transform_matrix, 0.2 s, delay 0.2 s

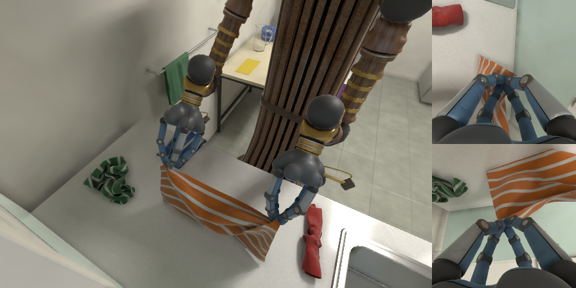R 695 -106 1168, 66 9 -74, 50 68 54, 2, tips 0 -8 178, 14 -1 180, 0 14 180, -14 -2 181. L 648 236 1156, 66 9 -74, 42 77 47, 1, tips 0 10 179, 10 1 178, 0 -11 179, -13 -4 178. Camera 936 250 1701, -53 -40 -75, -61 79 0
right matrix: -0.554 0.502 0.664 0.695 0.728 0.679 0.094 -0.106 -0.404 0.536 -0.742 1.168; gripper: 0.002; thumb: 0.000 -0.008 0.178; index: 0.014 -0.001 0.180; middle: 0.000 0.014 0.180; ring: -0.014 -0.002 0.181
left matrix: -0.618 0.423 0.662 0.648 0.628 0.773 0.091 0.236 -0.473 0.472 -0.744 1.156; gripper: 0.001; thumb: 0.000 0.010 0.179; index: 0.010 0.001 0.178; middle: 0.000 -0.011 0.179; ring: -0.013 -0.004 0.178

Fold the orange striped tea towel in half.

right matrix: -0.553 0.502 0.664 0.695 0.729 0.678 0.094 -0.106 -0.403 0.536 -0.742 1.213; gripper: 0.000; thumb: 0.000 -0.004 0.176; index: 0.005 0.000 0.175; middle: 0.000 0.005 0.175; ring: -0.002 0.000 0.175
left matrix: -0.618 0.424 0.662 0.647 0.628 0.773 0.091 0.236 -0.473 0.472 -0.744 1.200; gripper: 0.000; thumb: 0.000 -0.006 0.169; index: -0.011 0.000 0.164; middle: 0.000 0.012 0.164; ring: 0.008 0.000 0.165
